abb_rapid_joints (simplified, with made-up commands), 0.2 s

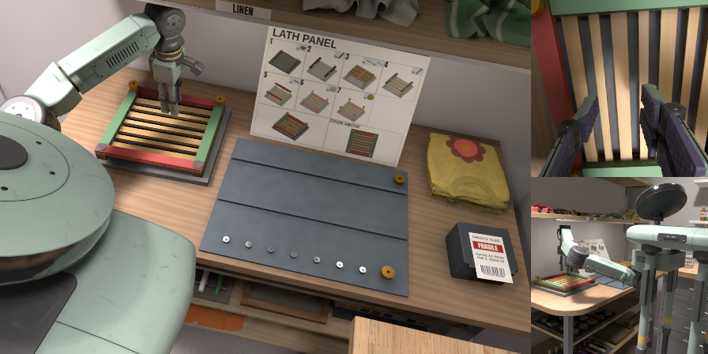R joints -59 109 74 87 72 106 53, 737 114 909, 1 1 -100, -100 -6 -1, 43. Torso joints 503. Base. Camera -45 -306 1682, 62 12 -77, 28 -96 8
MoveAbsJ [-58.9,108.6,74.1,87.1,72.3,105.9,53.4], v10, fine, tool0;
g_MoveTo 43.1;
Set_torso [502.6];
Set_base [0.0,0.0,0.0];

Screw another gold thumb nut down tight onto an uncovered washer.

MoveAbsJ [-58.0,109.9,73.2,94.1,68.6,104.1,37.9], v300, fine, tool0;
